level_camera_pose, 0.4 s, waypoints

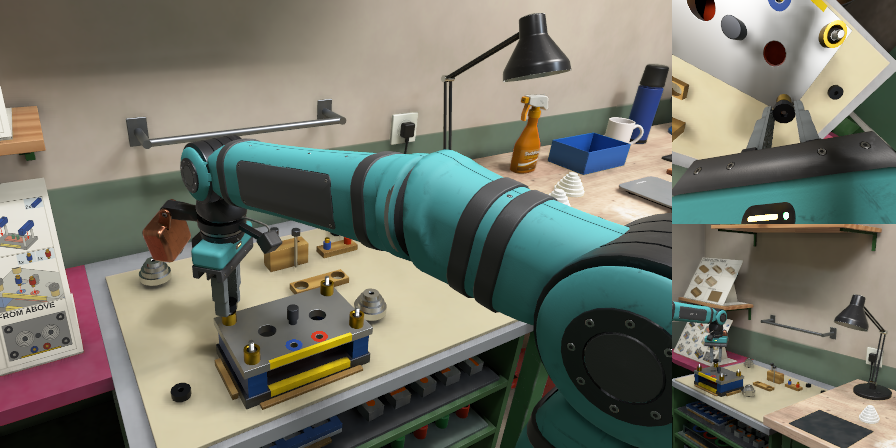R -153 479 658, 0 100 0, -26 0 -97, 29. Camera 601, 2 45 89, 100 -4 0
R462620414500600500474500403029

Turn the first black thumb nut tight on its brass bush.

R462620415500600500405500468000
